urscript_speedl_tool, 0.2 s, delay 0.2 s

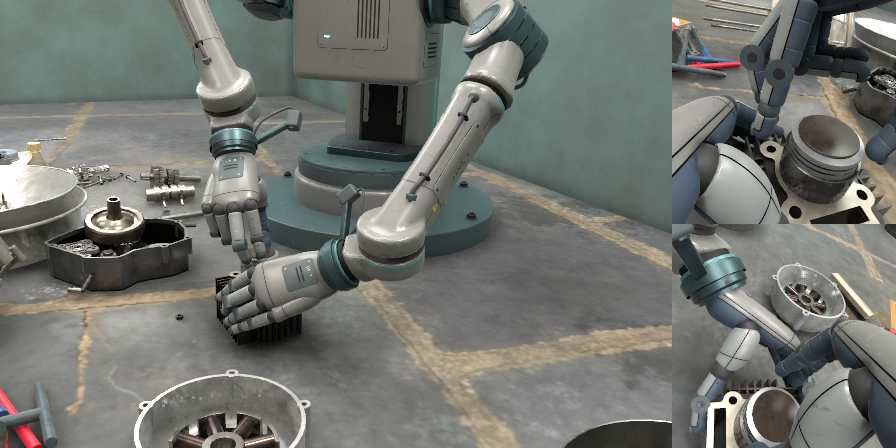R -96 304 772, 22 97 3, -5 5 -100, 60, tips 15 10 122, 24 85 123, 6 85 123, -8 31 79, -18 32 70. L -95 365 761, -35 65 67, 89 0 46, 93, tips 18 13 121, 22 -103 119, 5 -98 124, -12 -100 120, -28 -101 98. Camera 420, 1 32 95, 100 -2 0

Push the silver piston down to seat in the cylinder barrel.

speedl(in_tool([0.000, 0.000, 0.000, 0.00, 0.00, 0.00]), a=5) # right
rq_move(94) # right
set_thumb([0.000, 0.013, 0.000]) # right
set_index([0.000, 0.000, 0.000]) # right
set_middle([-0.002, -0.012, 0.000]) # right
set_ring([0.000, 0.000, 0.000]) # right
set_little([0.000, 0.000, 0.000]) # right
speedl(in_tool([0.000, 0.000, 0.000, 0.00, 0.00, 0.00]), a=5) # left
rq_move(25) # left
set_thumb([0.000, 0.000, 0.000]) # left
set_index([0.000, 0.000, 0.000]) # left
set_middle([0.000, 0.000, 0.000]) # left
set_ring([0.000, 0.000, 0.000]) # left
set_little([0.000, -0.006, -0.005]) # left
